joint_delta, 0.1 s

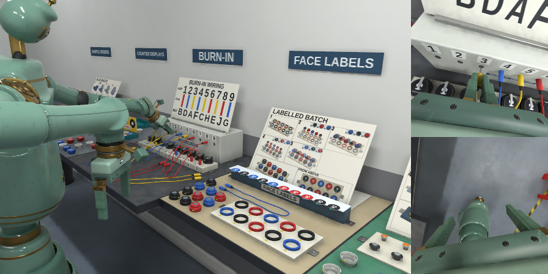R joints 60 98 -59 143 -122 98 -132, 284 -369 157, -1 0 -100, -54 -84 0, 110. L joints 58 57 -58 87 51 -66 76, 641 445 94, 67 24 -71, 35 -94 0, 11. Torso joints 304. Base. Camera 228 -1131 528, 34 90 -28, 93 -36 -1

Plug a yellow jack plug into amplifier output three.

L506491500481500507487489
